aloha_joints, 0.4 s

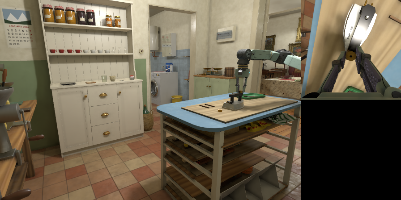R joints 50 110 -84 101 -69 92 -29, 716 27 917, 0 0 -100, 99 -16 0, 25. Torso joints 595. Base. Camera 698 1400 1129, 47 -86 -22, -88 -48 -3
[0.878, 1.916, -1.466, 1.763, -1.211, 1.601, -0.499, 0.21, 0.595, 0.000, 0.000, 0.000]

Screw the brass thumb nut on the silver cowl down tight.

[0.881, 1.919, -1.466, 1.765, -1.210, 1.599, 0.447, 0.13, 0.595, 0.000, 0.000, 0.000]
